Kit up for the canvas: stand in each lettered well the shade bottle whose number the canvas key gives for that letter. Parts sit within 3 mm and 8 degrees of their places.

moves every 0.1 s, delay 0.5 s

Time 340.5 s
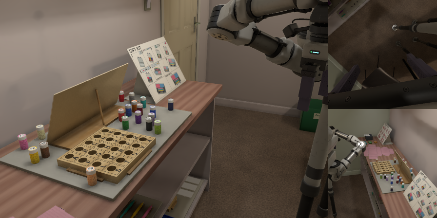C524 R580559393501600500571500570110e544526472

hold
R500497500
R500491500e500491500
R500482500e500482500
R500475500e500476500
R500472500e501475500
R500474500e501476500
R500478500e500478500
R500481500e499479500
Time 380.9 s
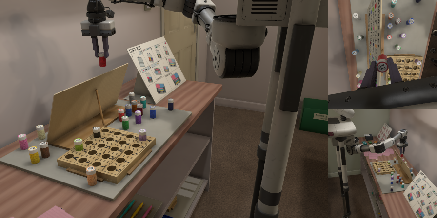C524 R439559509501600507598501482025e526514520

R487524447
R485527448
R484529450
R483534453
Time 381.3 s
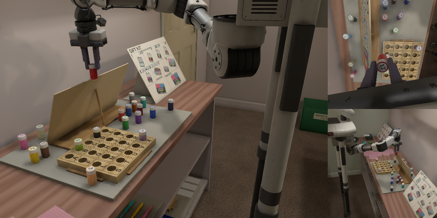C524 R435565485501600507598500482025e517514517

R483538457
R484544465
R487550473499499501500
R492554484
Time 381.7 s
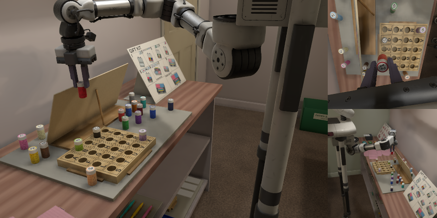C524 R430574463502600507598500482025e503516511

R497553493
R499540499
R500525500
R500510500
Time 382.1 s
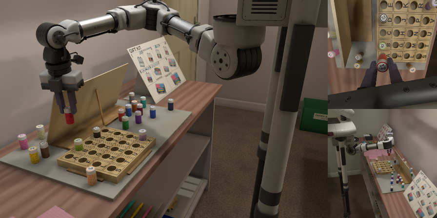C524 R423590445502600507598499482025e488523503

hold
hold
hold
hold
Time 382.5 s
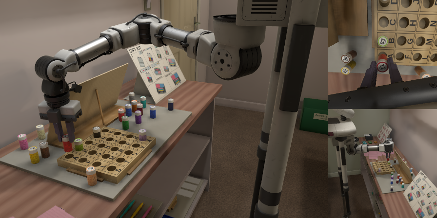C524 R421608441501600506598500482025e483534501

R500501500
R500503500
R501505500
R501506500
R500505500
R500505500
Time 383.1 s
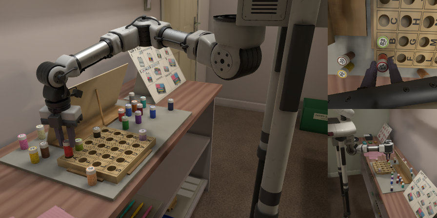C524 R421613441501600506598500482025e482535501

R500505500
R500506500
R500505500
R500505500
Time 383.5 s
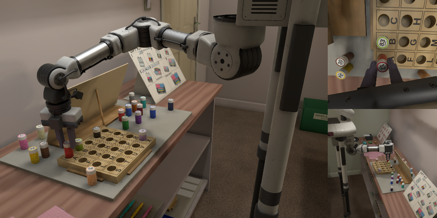C524 R421614441501600506598500482025e482536501

R500504500
R500503500
R500502500500500500511
hold
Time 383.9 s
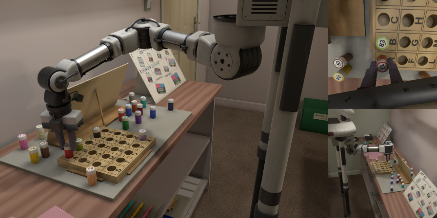C524 R421616441501600506598500482025e482537501

hold
hold
hold
hold
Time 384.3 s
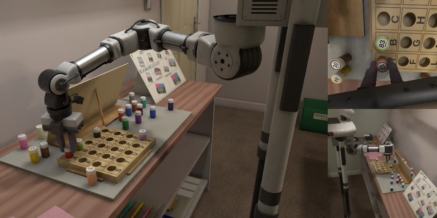C524 R421618441501600506598500482025e482538501

hold
hold
hold
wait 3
R500490500
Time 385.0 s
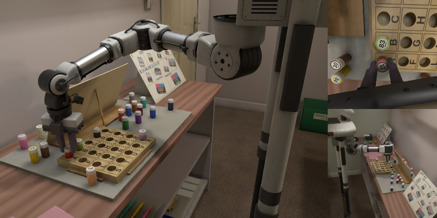C524 R421618441501600506598500482025e482538500

R499480500
R496476499
R490481497
R477489495
R464496494499500500500
R452502495
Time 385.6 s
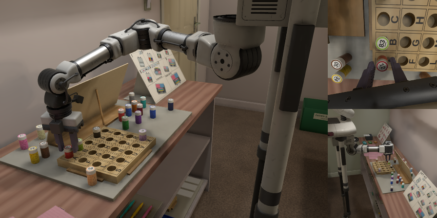C524 R421616441501600506598500482036e482537501

R444504501498500500500
R442505511
R444505521499500501500
R451505532499500501500
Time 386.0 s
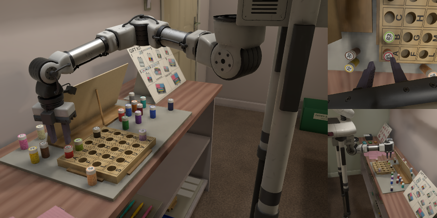C524 R415609440501600506598500482036e480534498

R456505540498500502500
R465506543
R474505541499500501500
R484504532
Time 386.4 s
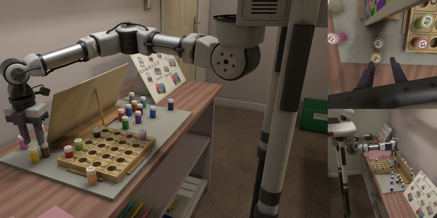C524 R393611441502600503598499482036e470539486

R490502522
R495502510500500501500
R498501504
hold
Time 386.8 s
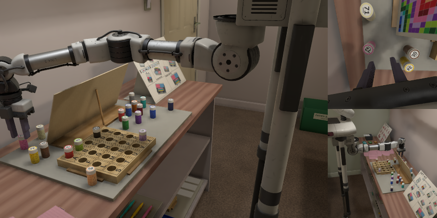C524 R377613457501600501598500482036e465544477

hold
R500505500
R500510501
R500515500
